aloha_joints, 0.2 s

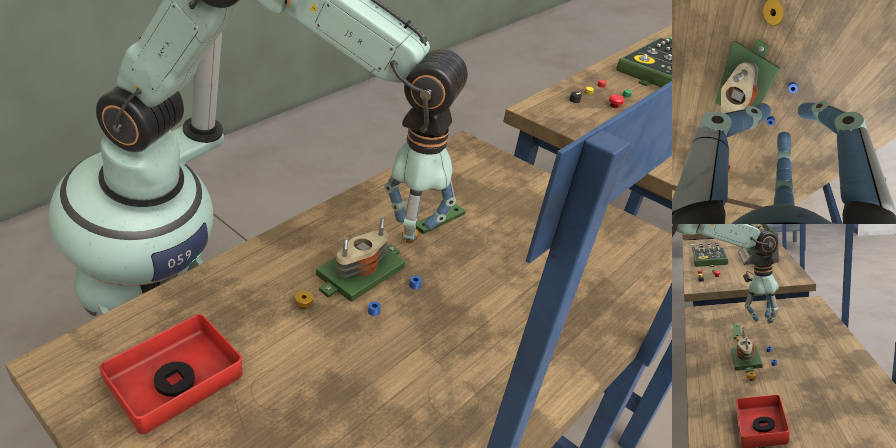R joints -13 20 84 -2 67 22, 499 117 134, -1 0 -100, 99 -14 -1, 37, tips 0 -26 146, 23 14 146, -23 14 146. Torso joints 190. Base. Camera 911 -649 791, -47 63 -61, 78 62 5
[-0.231, 0.341, 1.464, -0.041, 1.164, 0.386, 0.26, 0.000, -0.026, 0.146, 0.023, 0.014, 0.146, -0.023, 0.014, 0.146, 0.190, 0.000, 0.000, 0.000]

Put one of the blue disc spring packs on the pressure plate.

[-0.234, 0.390, 1.449, -0.045, 1.125, 0.391, 0.21, 0.000, -0.022, 0.145, 0.019, 0.011, 0.145, -0.019, 0.011, 0.145, 0.190, 0.000, 0.000, 0.000]
